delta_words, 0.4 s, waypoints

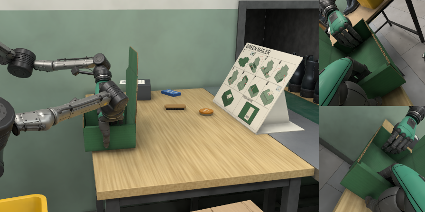R -162 433 1040, -3 100 9, -22 -10 97, 3, tips 16 41 122, 22 59 124, 4 59 124, -12 61 121, -27 61 109. L -210 430 1265, 2 100 -8, -21 8 98, 24, tips 15 -27 125, 21 -66 125, 4 -66 125, -12 -67 121, -27 -69 109. Base. Camera 1211, 0 29 96, 100 0 0

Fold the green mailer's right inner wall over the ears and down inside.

R right 0 open 4t500498500i500503500m501502500r500502500l500503500 L close 1t500500500i500500500r500500500l500500500
